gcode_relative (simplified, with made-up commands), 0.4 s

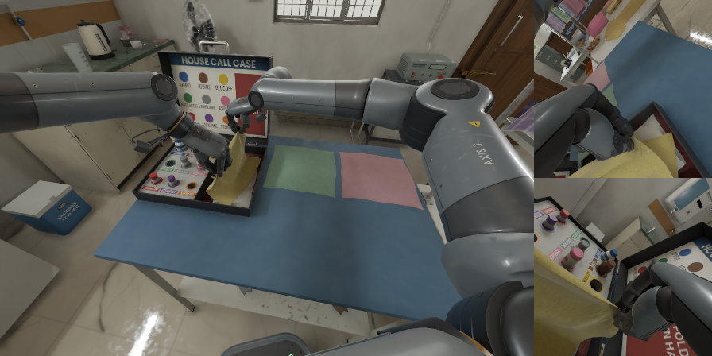R 732 -41 147, 25 2 -97, 50 85 15, 0, tips 17 40 122, 24 55 125, 6 52 124, -14 43 56. L 542 37 145, 14 -5 -99, 32 95 0, 0, tips 16 -36 125, 24 -52 125, 6 -49 125, -14 -43 56. Base. Head -11 46. Camera 129 -16 519, 68 -14 -72, -20 -98 0

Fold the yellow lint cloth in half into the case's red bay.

T1 G91 G1 X-3.8 Y-14.1 Z40.6 A-1.3 B0.9 C1.0 S0.0
T2 G91 G1 X-4.7 Y-13.4 Z39.6 A-0.6 B-0.8 C-0.1 S0.0
